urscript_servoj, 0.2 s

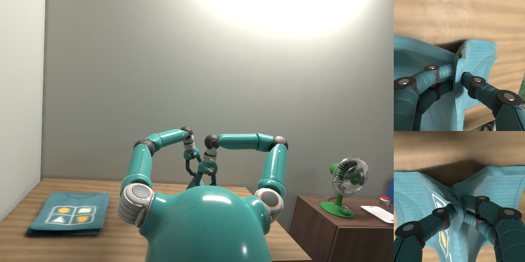R joints 151 64 -89 122 124 -82 0, 363 -72 193, 0 2 -100, 6 100 2, 1, tips 0 -9 145, 12 9 147, -12 9 146. L joints 134 32 -80 54 -60 82 -41, 595 -88 192, -4 -38 -93, -6 -92 38, 4, tips 0 8 145, 12 -13 146, -12 -13 146. Torso joints 356. Base. Camera -681 251 669, 96 -23 -18, -21 -97 14
servoj([2.6366, 1.1121, -1.5483, 2.1346, 2.1642, -1.4374, 0.0023]) # right
rq_move(253) # right
set_thumb([0.000, -0.009, 0.145]) # right
set_index([0.012, 0.009, 0.147]) # right
set_middle([-0.012, 0.009, 0.146]) # right
servoj([2.3436, 0.5520, -1.3961, 0.9393, -1.0480, 1.4379, -0.7175]) # left
rq_move(246) # left
set_thumb([0.000, 0.008, 0.145]) # left
set_index([0.012, -0.013, 0.146]) # left
set_middle([-0.012, -0.013, 0.146]) # left
set_torso([0.356])
set_base([0.000, 0.000, 0.0000])

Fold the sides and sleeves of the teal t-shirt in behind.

servoj([2.6507, 1.1184, -1.5268, 2.1063, 2.1947, -1.4683, -0.0139]) # right
rq_move(255) # right
set_thumb([0.000, 0.014, 0.133]) # right
set_index([0.012, -0.009, 0.138]) # right
set_middle([-0.012, -0.007, 0.139]) # right
servoj([2.3529, 0.5690, -1.3729, 0.9386, -1.0338, 1.4407, -0.7216]) # left
rq_move(255) # left
set_thumb([0.000, -0.014, 0.133]) # left
set_index([0.012, 0.003, 0.139]) # left
set_middle([-0.012, 0.004, 0.139]) # left
